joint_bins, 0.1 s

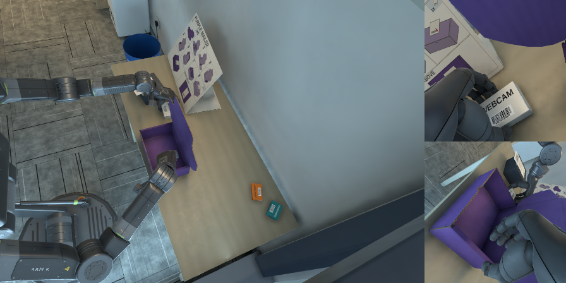R joints 51 14 -43 76 63 -70 -67, 567 -15 895, 40 3 -92, -10 99 -1, 35, tips 15 22 125, 21 72 125, 4 72 125, -13 73 121, -27 74 109. L joints 44 27 -25 57 34 -55 3, 637 346 798, 0 0 -100, -100 1 0, 51, tips 16 -12 124, 21 -78 125, 4 -78 125, -13 -77 122, -27 -75 109. Torso joints 325. Base. Camera 460 -434 1862, 27 44 -86, 94 -30 14

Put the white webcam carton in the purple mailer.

128 128 128 128 128 128 128 94 128 128 128 128 128 128 128 128 128 128 128 128 128 128 128 128 129 129 131 129 125 129 95 128 128 128 128 128 128 128 128 128 128 128 128 128 128 128 128 128 128 128
